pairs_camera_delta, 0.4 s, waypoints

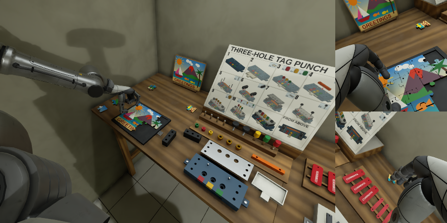R 577 187 293, 0 74 67, 34 -63 70, 104, tips 9 -10 133, 25 112 135, 7 113 135, -11 113 131. L -173 -13 732, 20 83 51, -62 52 -59, 31, tips 14 -18 123, 17 -83 124, 7 -47 80, -11 -43 71. Base. Head 28 42. Camera 1384, 0 -74 -67

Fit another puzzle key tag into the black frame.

R: position x=+0 y=+0 z=+0 rotation rx=+0.1 ry=+0.0 rz=+0.0 thumb thumb_x=+0 thumb_y=+0 thumb_z=+0 | L: position x=-15 y=-13 z=+18 rotation rx=+1.8 ry=-22.0 rz=-16.2 grip=+1 thumb thumb_x=+0 thumb_y=+1 thumb_z=+0 index index_x=+0 index_y=+0 index_z=+0 middle middle_x=+0 middle_y=+0 middle_z=+0 ring ring_x=+0 ring_y=+0 ring_z=+0 | base forward=+0 left=+0 turn_left=+0.0
